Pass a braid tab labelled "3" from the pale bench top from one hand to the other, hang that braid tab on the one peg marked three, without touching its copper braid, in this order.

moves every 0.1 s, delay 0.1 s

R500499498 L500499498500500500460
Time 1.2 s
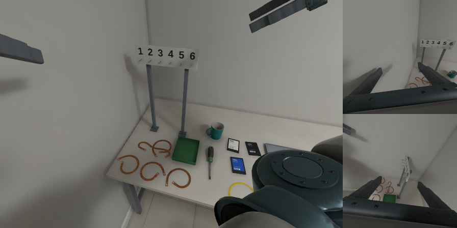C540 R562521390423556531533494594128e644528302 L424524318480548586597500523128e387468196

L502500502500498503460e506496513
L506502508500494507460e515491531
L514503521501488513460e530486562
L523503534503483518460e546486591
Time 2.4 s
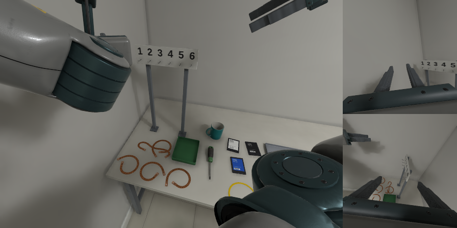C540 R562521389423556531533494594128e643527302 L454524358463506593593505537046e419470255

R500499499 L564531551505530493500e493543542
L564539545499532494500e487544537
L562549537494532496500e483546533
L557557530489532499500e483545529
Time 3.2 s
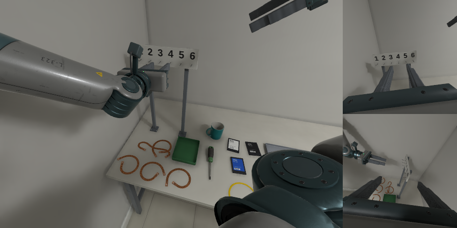C540 R562521389423556531533494594128e644527302 L493557384528518594596496472046e415498279

L522585506480528512500
L510587504481527514500
L500587502482526515500
L492587500483525516500
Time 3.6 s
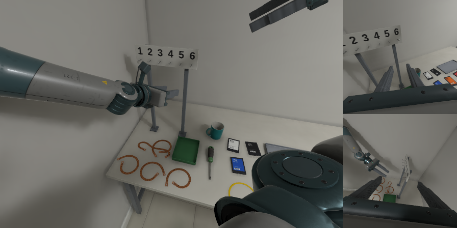C540 R562521389423556531533494594128e644527302 L501585387551543575583499444046e414510285

L488586499485523515500
L487585499486521515500
L489578499489516512500
L493563499
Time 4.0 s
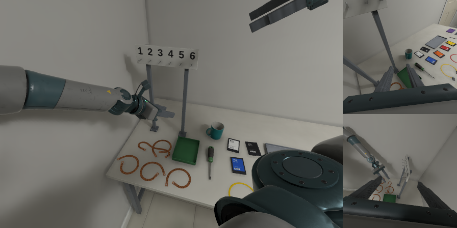C540 R562521389423556531533494594128e644527301 L498615388559563551565500424046e417525292

L496543498497504504500
L498522497
hold
hold
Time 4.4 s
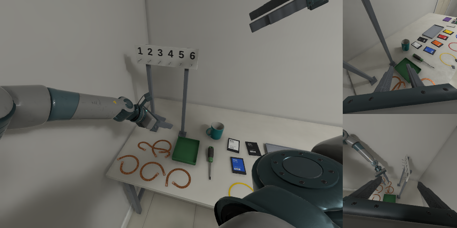C540 R562521389423556531533494594128e644527301 L496629388558568544561500420046e420537295

L500499499
hold
hold
R500502498 L500501498
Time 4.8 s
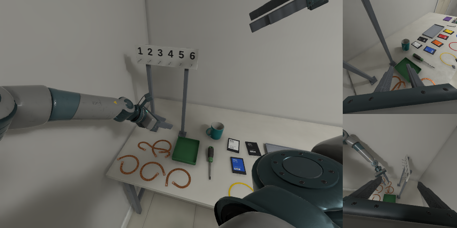C540 R562521389423555531533494594128e644527301 L496629388558568544561500421046e420537296

R500506498e500508502 L499506498e500511501
R500512498e500515502 L500513498e500518501
R500519498e500521502 L500520499e501525501
R499525498e500525501 L500525499e502528501
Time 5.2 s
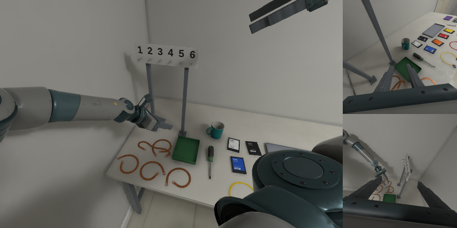C540 R562522389423555531533494594128e644527301 L496630388558568545561500421046e420537296

R499528498e500527500 L500528499e502531501
R500528498e500529501 L500528498e502531501
R500527498e500528502 L500526498e502530501
R500524498e500527502 L500524498e502527501
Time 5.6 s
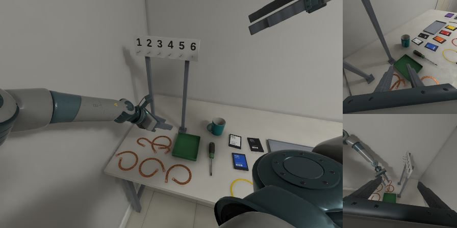C540 R562523389423555531533494594128e644527301 L496631388558568545561500421046e420538296

R500522498e499525502 L500522498e502526501
R500525498e499526502 L500525499e503528501
R500527498e499528502 L500526499e502530501
R499528498e500530502 L500528499e502531501
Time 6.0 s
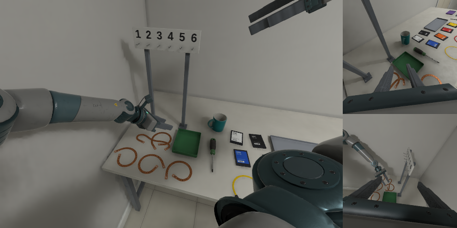C540 R562523389423555531533494594128e644527301 L496631388558568545561500421046e420538296

R499524498e499527503 L500524498e502527501
R500524498e499527503 L499524498e502527501
R500526498e499528502 L499526498e502529501
R500527498e500529502 L499527499e502531501
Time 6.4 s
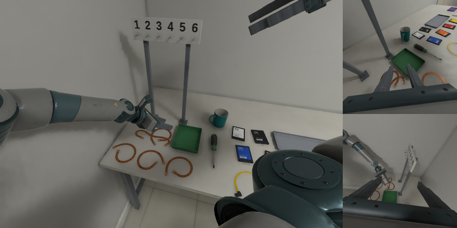C540 R562523389423556531533494594128e644527301 L496631388558568545561500421046e420538296

R500525498e500527502 L500525499e502529501
R500523498e500525502 L500523499e502527501
R500522498e500524502 L500523498e502526501
R499521498e499523502 L500521498e502524501
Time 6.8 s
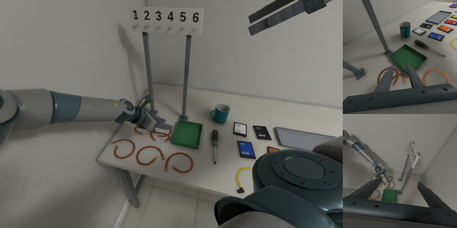C540 R562523389423555531533494594128e644527301 L496631388558568545561500421046e420539296

R499522498e499524502 L500522498e503525501
R499524498e499527502 L500524499e503527501
R500524498e499528503 L500524499e502528501
R500520498e499526504 L500521499e502525500
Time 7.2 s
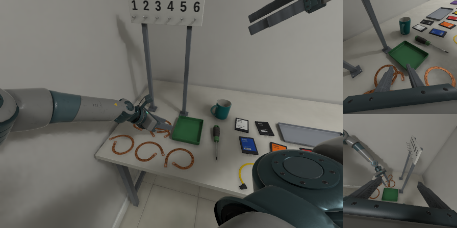C540 R562523389423556531533494594128e644527301 L496631388558568545561500421046e420538296

R500514498e499520504 L500514499e502518500
R500508498e499512503 L500508498e502511500
Le502507501
R500500498
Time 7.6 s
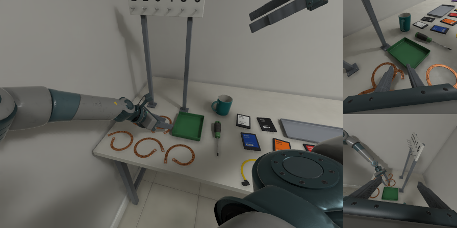C540 R562522389423556531533494594128e644527301 L496630388558568545561500421046e420538296

hold
hold
hold
L500500499500500500474
L500502499
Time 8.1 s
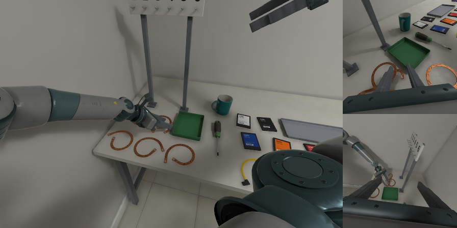C540 R562521389423556531533494594128e644527302 L496629388558568545561500421045e420538296

L501504498
L501506498500501500500
L501506498
L500507498
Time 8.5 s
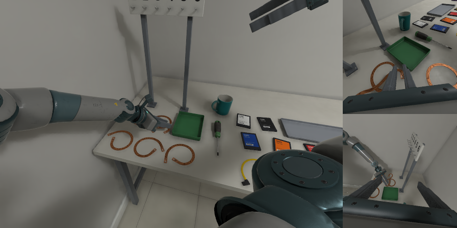C540 R562521389423556531533494594128e644527302 L497631388558568544561500420020e420539296

L501506498500501500500
L501506498
L501506498
L500506498501501500500
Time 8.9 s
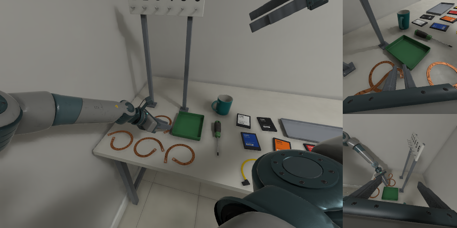C540 R562521389423556531533494594128e644527302 L497633388559568543560500420020e420541296

L500507498
L500506498500501499500
L501506498500501500500
L500506498
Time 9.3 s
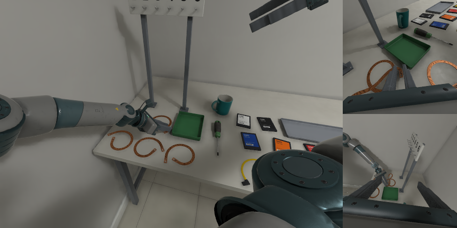C540 R562521389423556531533494594128e644527302 L497636387559568543559500419020e419544296

L500506498
L500505499
L500503499
L500502499
